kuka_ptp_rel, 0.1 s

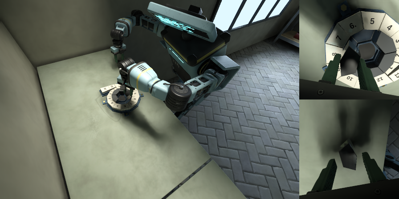R joints 123 70 -96 116 -89 87 -62, 445 -354 62, 1 0 -100, -95 -31 -1, 51. L joints 127 19 -95 90 99 -87 -69, 516 47 102, 0 -1 -100, 65 -76 1, 33. Torso joints 392. Base. Camera 696 607 768, -33 -54 -78, -90 43 8

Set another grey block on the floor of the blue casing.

R: PTP_REL {A1 -0.04, A2 -0.03, A3 -0.02, A4 -0.07, A5 -0.01, A6 -0.03, A7 -0.04}
L: PTP_REL {A1 -0.24, A2 -0.12, A3 0.05, A4 -0.10, A5 -0.17, A6 0.21, A7 -0.56}
L: GRIP(0.0)
